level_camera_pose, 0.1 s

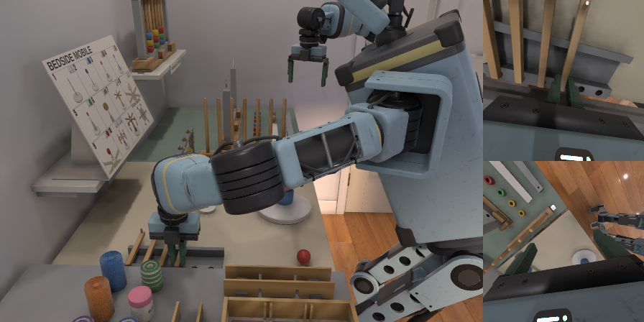R 227 331 1338, 0 100 0, 88 0 -48, 110. L -159 613 731, 0 100 -1, 100 0 -5, 11. Base. Camera 653, 0 43 90, 100 1 0
R557583585500600500588500452110 L460653433500600499600500495011 B500500500

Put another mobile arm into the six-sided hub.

L460651433500600499600500495000
